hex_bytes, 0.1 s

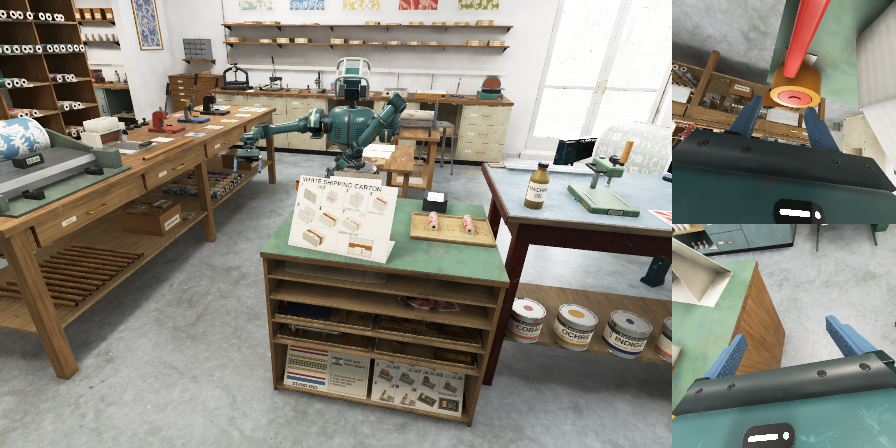R -438 597 1830, 6 58 -81, -100 0 -7, 110. L -23 672 2004, -67 73 7, -11 0 -99, 60. Base. Camera 786, 1 44 90, 100 -1 0

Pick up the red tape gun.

80080080080080080000088380B8997F779D7F6751800800800
